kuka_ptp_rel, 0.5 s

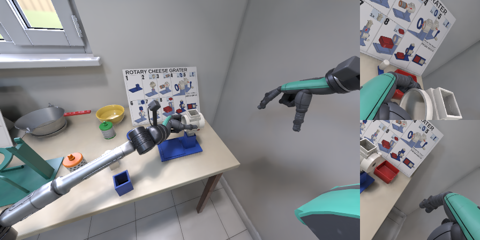R joints 64 136 -46 130 119 -50 3, 342 -435 260, 0 0 -100, 100 0 0, 96, tips 15 -12 123, 23 106 124, 6 106 125, -10 40 66, -22 39 60. L joints 64 18 -72 99 -154 33 -54, 502 -217 148, -8 -97 -22, -97 2 24, 59, tips 16 -11 125, 24 -86 126, 5 -84 125, -10 -42 56, -22 -42 51. Torso joints 210. Base. Camera 158 -31 471, 73 -30 -62, -34 -94 6

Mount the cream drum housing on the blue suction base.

R: PTP_REL {A1 -0.11, A2 -0.13, A3 0.01, A4 -0.15, A5 -0.03, A6 0.00, A7 -0.02}
L: PTP_REL {A1 -2.16, A2 -0.48, A3 0.04, A4 -1.20, A5 -3.42, A6 -1.65, A7 -0.13}
L: GRIP(44.3)
